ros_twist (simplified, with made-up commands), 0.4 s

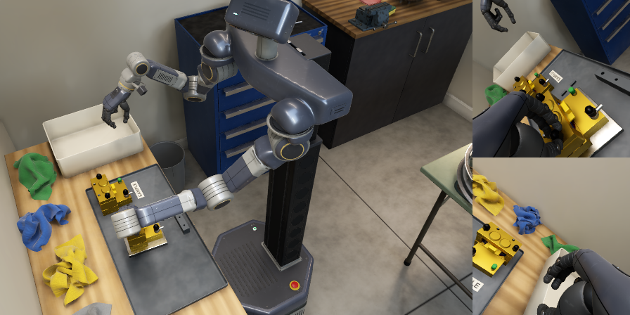R 431 -367 237, 0 0 -100, 100 0 0, 29, tips 15 25 124, 24 69 125, 6 68 125, -10 40 66, -21 39 59. L 528 38 120, 1 -6 -100, 21 98 -6, 8, tips 16 -35 124, 26 -59 126, 6 -57 125, -10 -43 56, -22 -42 51. Base. Camera 638 915 1272, -34 -62 -71, -88 48 0

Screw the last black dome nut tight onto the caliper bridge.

right_twist: {linear: {x: 0.000, y: 0.000, z: 0.000}, angular: {x: 0.00, y: 0.00, z: 0.00}}
right_gripper: {position: 0.029}
right_thumb: {thumb_x: 0.000, thumb_y: 0.000, thumb_z: 0.000}
right_index: {index_x: 0.000, index_y: 0.000, index_z: 0.000}
right_middle: {middle_x: 0.000, middle_y: 0.000, middle_z: 0.000}
right_ring: {ring_x: 0.000, ring_y: 0.000, ring_z: 0.000}
right_little: {little_x: 0.000, little_y: 0.000, little_z: 0.000}
left_twist: {linear: {x: 0.003, y: -0.003, z: 0.000}, angular: {x: 0.01, y: 0.01, z: -1.68}}
left_gripper: {position: 0.000}
left_thumb: {thumb_x: 0.000, thumb_y: 0.000, thumb_z: 0.000}
left_index: {index_x: 0.000, index_y: 0.000, index_z: 0.000}
left_middle: {middle_x: 0.000, middle_y: 0.000, middle_z: 0.000}
left_ring: {ring_x: 0.000, ring_y: 0.000, ring_z: 0.000}
left_little: {little_x: 0.000, little_y: 0.000, little_z: 0.000}
cmd_vel: {linear: {x: 0.000, y: 0.000}, angular: {z: 0.000}}
